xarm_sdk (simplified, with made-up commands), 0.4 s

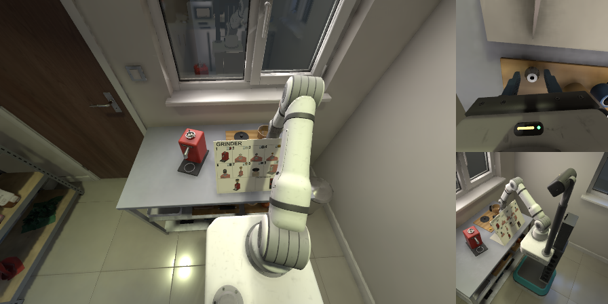R 591 -142 826, -1 0 -100, -18 98 0, 50. Base. Camera 0 146 1600, 62 -3 -78, -5 -100 0
arm.set_servo_cartesian([591.5, -142.4, 825.9, 179.9, -0.3, -169.9])
arm.set_gripper_position(385)
base.move(0.0, 0.0, 0.0)

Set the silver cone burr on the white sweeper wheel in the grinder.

arm.set_servo_cartesian([590.4, -142.3, 823.3, 179.9, -0.2, -169.9])
arm.set_gripper_position(189)
